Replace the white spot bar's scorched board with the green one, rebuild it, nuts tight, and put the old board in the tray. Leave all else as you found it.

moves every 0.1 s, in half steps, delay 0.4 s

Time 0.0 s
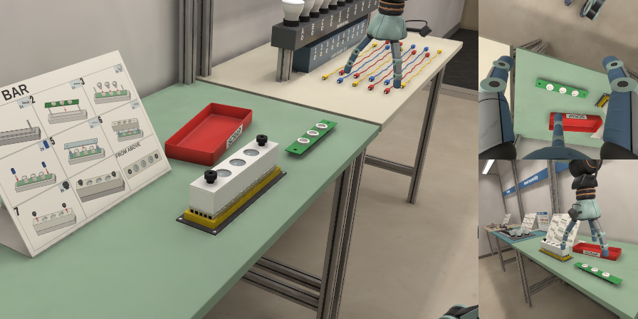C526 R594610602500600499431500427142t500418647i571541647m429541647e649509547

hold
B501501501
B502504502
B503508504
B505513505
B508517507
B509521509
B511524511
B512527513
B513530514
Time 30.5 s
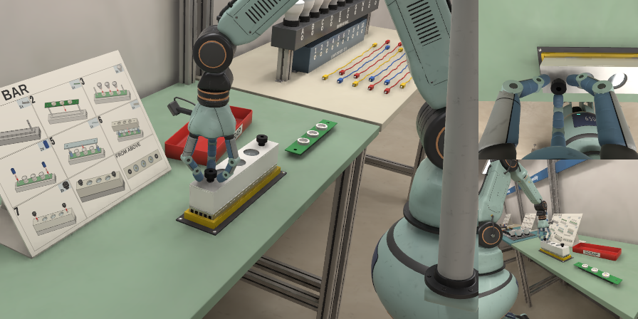C526 R492635505500600500591500541031t500476647i520512646m479512646e557515498

R503502500501392498500t500510493i487491491m513494491
R500500500500386500500t500514492i485490490m516492490
R500498500500388500500i486490492m515493492
R502498501500390500500t500513494
R500498500500390500500
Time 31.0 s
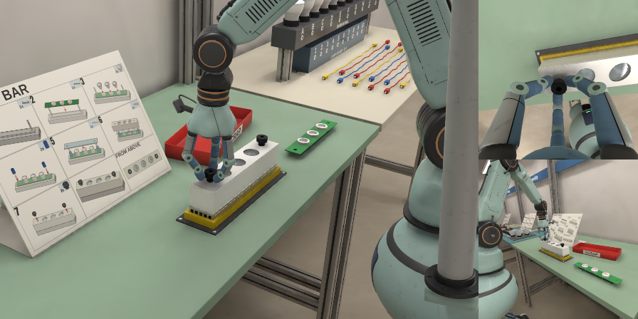C526 R492635505500600500590500544021t500482648i516510647m483509647e557515498

R499498502500388500500
R499498502500388500500
R499498502501390498500
R499498502501388498500
R499498502500390500500
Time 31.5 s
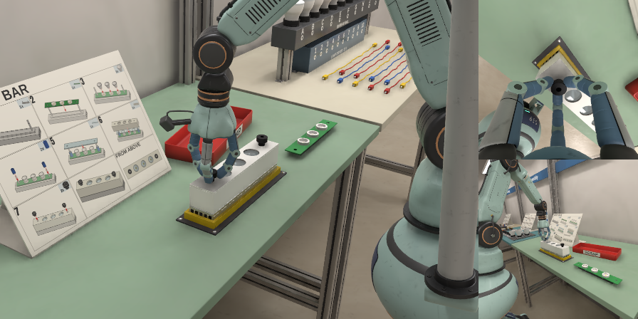C526 R492635505500600500507500600019t500483646i515509646m484508646e557515498

R499498502500390500500
R499498502500390500500
R498498499500388500500
R498498499500388500500
R498498499500388500500
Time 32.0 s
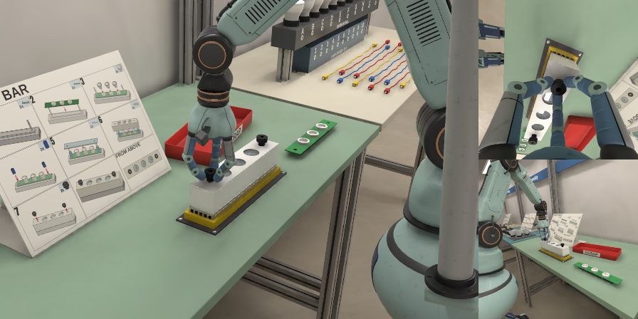C526 R492635505500600500417500556019t500483646i515509646m484508646e557516498

R498498499500388500500i487490492m515494492
R498498499502390501500
R498498499502390501500
R498498499501390498500
R498498499501388498500
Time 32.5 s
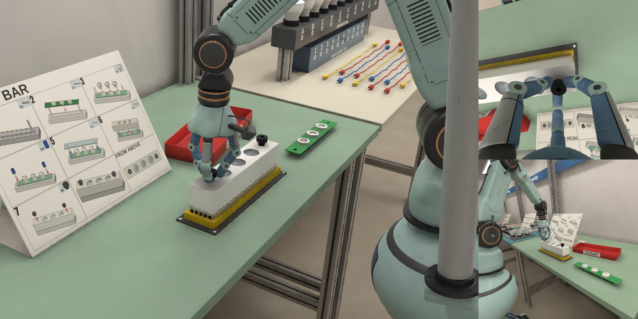C526 R492635505500600500410500457019t500483646i515509646m484508646e557515498

R498498499500388500500
R500498497500390500500
R500498497500388500500
R501498498500388500500
R501498498500388500500
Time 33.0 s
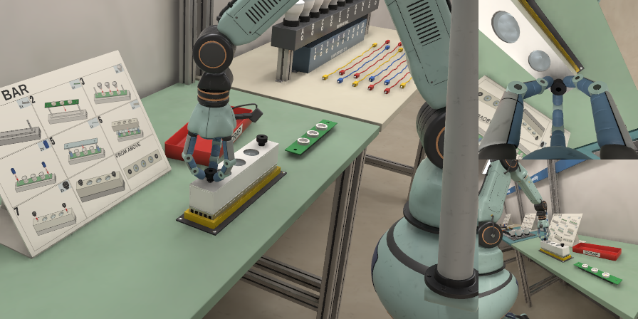C526 R492635505500600500491500400019t500482646i516509646m484508646e557515498

R501498498500398500500
R500498500500436500500
R500498500500476500500
Rt500511495i489491494m512495495
Rt500509496i492492495m509496496
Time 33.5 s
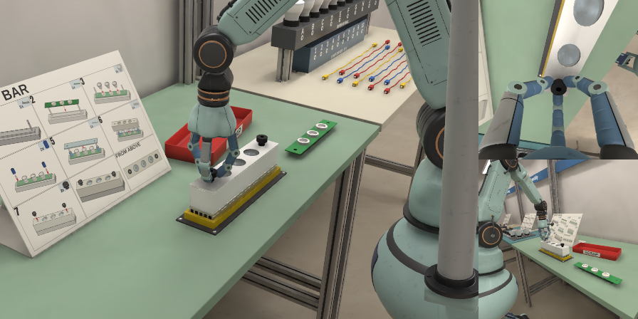C526 R492635505500600500581500442019t500483646i516509646m484508646e557515498

hold
hold
hold
R500500500
hold
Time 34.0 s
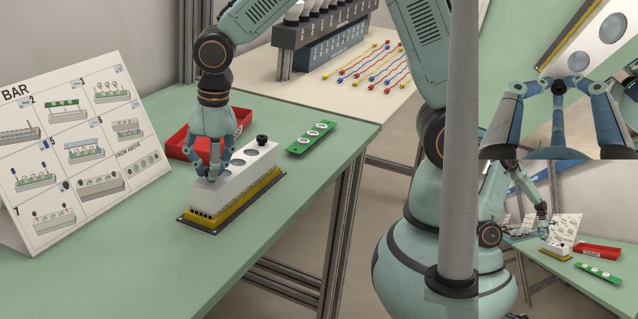C526 R492635505500600500595500468019t500483646i516508646m484509646e557515498

hold
R500500500500496500500t500507497i493495497m507496497
R500500500500494500500t500502499i498498499m502499499
R500500500500498500500t500499500i501500500m499501500
R500500500500512500500t500497500i503501500m497502500
R500500500500550500500t500496500i504502500m497502500
R500500500500586500500
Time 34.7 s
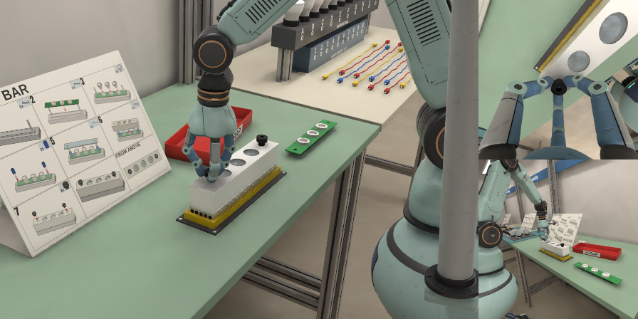C526 R492635505500600500595500469020t500483646i516508646m484509646e557515498

R500500500500602500500t500497500
R500500500500608500500m499501500
R500500500500610500500i500501500m499501500
R500500500500608500500t500499500
R500500500500606500500
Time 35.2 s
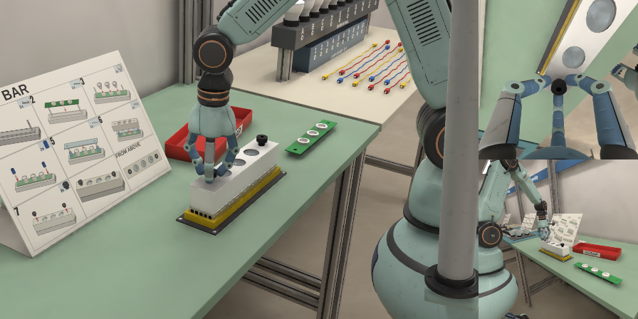C526 R492635505500600500580500440028t500478646i520510646m481511646e557515498

R500500500500606500500m499500500
R500500500499608502500
R500500500499608502500
R500500500500608500500
R500500500500606500500
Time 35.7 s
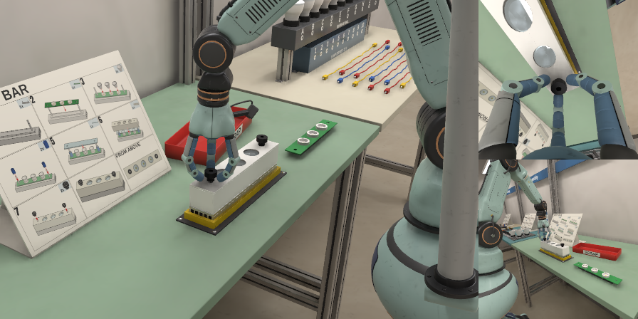C526 R492635505500600500493500400031t500476646i521512646m480512646e557515498

R500500500499606502500
R500500500499606502500
R500500500500608500500
R500500500500608500500
R500500500499608502500
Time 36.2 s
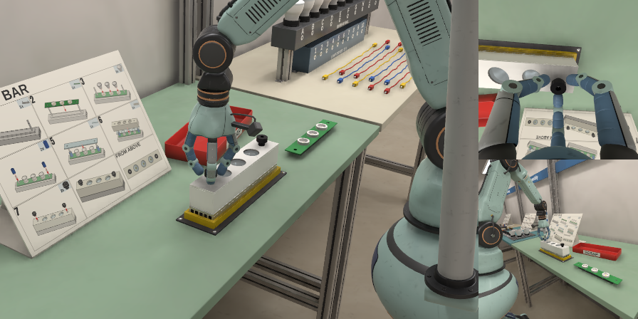C526 R492635505500600500412500453031t500476646i521512646m479512646e557515498

R500500500499606502500
R500500500499606502500
R500500500500598500500t500506500i495497500m505498500
R500500500500562500500t500512500i490494500m510495500
R500500500500514500500t500512500i490494500m510494500
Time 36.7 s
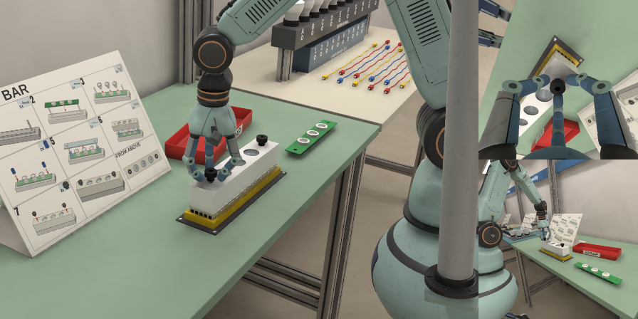C526 R492635505500600500413500549031t500476646i521512646m479512646e557515498

R500500500500458500500t500500499i499500499m501499499
R500502500500414500500t500504496i494497495m506496495
R500502500500394500500t500509493i488493491m512493491
R500500500500392500500t500512493i487491491m514492491
R502498501501394498500i488492493
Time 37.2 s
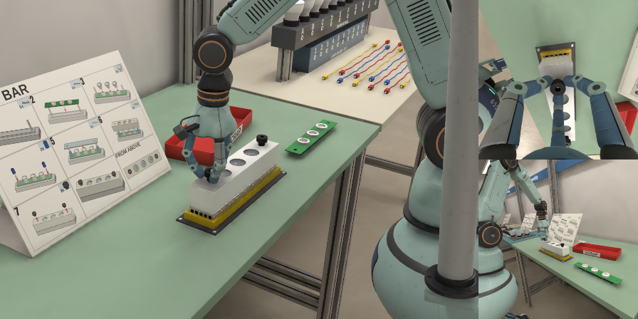C526 R492635505500600500461500592021t500482648i516509648m484510648e557515498

R500498503501392498500t500511495m513493493
R499498502500394500500
R500496500500392500500
R500496500501394498500
R500498500501394498500
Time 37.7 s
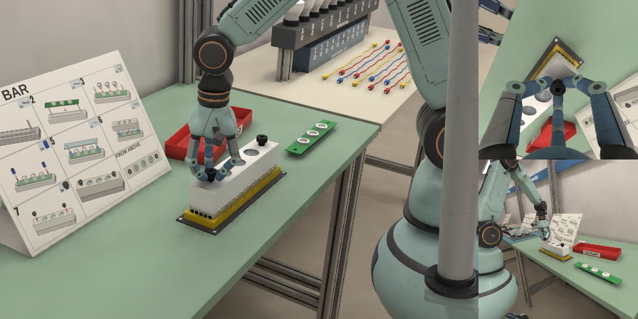C526 R492635505500600500403500526019t500482645i515508645m484509645e557515498

R500498500500394500500
R499498502500392500500
R499498502500394500500
R500498500500394500500
R500498500500392500500
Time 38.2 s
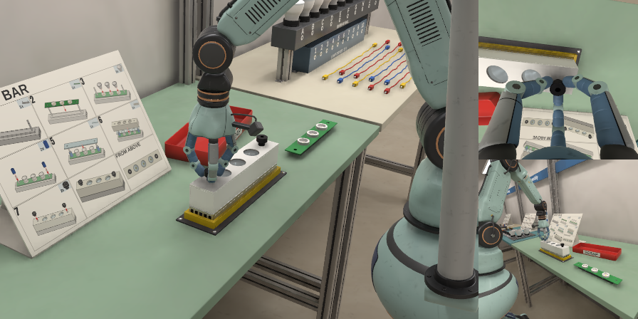C526 R492635505500600500426500433019t500482646i515508645m484509645e557516498

R500500500503392500500
R500502500503394500500
R500500500500392500500
R500500500500392500500
R500500500500402500500i487495493m512491493
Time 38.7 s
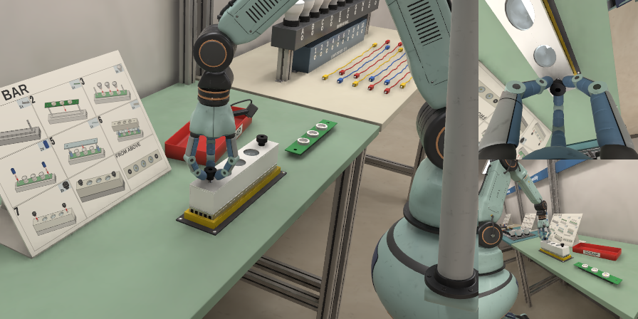C526 R492635505500600499517500401019t500482645i515507645m485509645e557515498

R500500500500440500500
R498500499500478500500
hold
hold
R500498500
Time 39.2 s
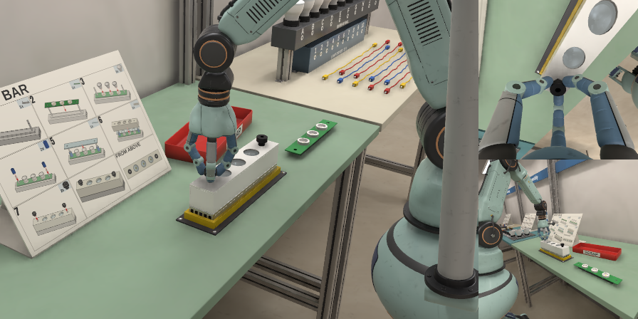C526 R492635505500600500591500459019t500482645i515508645m485509645e557515498

R500496500
R500492500
R500490500t500506498i493497497m507494496
R500490500
Rt500506497
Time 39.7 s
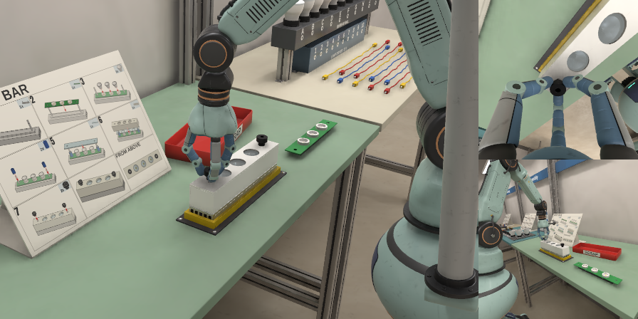C526 R492635505500600500595500468019t500482645i515508645m484509645e558515498

Rt500507497
hold
hold
hold
R498490499
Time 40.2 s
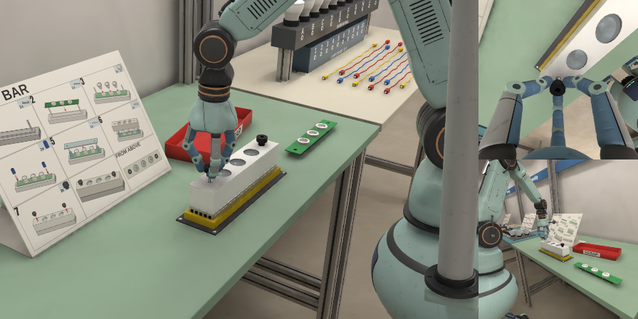C526 R492633505500600500595500468020t500481646i515508645m484509645e559515498

R496482495500508500500
R485478481500548500500
R465482463500592500500
R440498437500612500500t500508497i493496497m509494495
R420516416499616502500t500509496i491495496m511493494
R415528407497616500500t500510496i489494495m513492493
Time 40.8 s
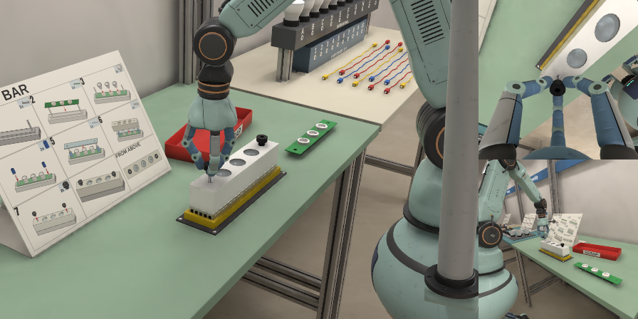C526 R492631505500600500594500465020t500481646i515508645m484509645e560514498

R413532406497618500500t500511495i488494494
R415534407499618502500
R413534406499618502500
R413534406499616502500
R414536409498618503500
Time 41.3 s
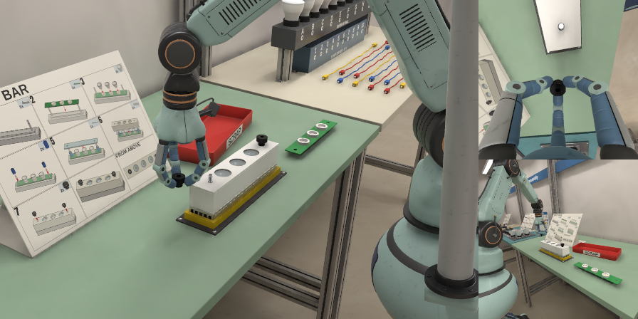C526 R475632487500600500524500403020t500482646i515508645m484509645e547521492

R415542410499620504500
R420548416499618502500
R440558437498616503500
R462564458498610503500
R482548481498570503500
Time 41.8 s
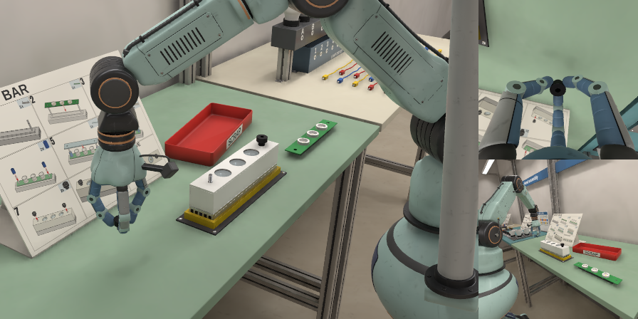C526 R452640462501600500425501434019t500482646i515508645m484509645e527539479

R494528495499524502500
R499514502t500508496i491495495m511492494
R499510502t500506497i494496497m508494495
R499506502500500503500
hold
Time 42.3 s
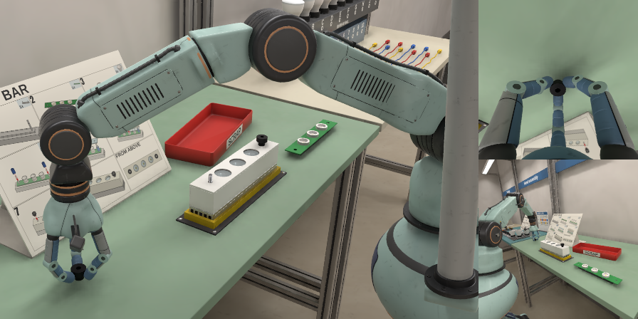C526 R439654447501600500402501522019t500482646i515508645m484509645e516559470

R500498500500500500500i493497497m508494496
hold
hold
hold
hold
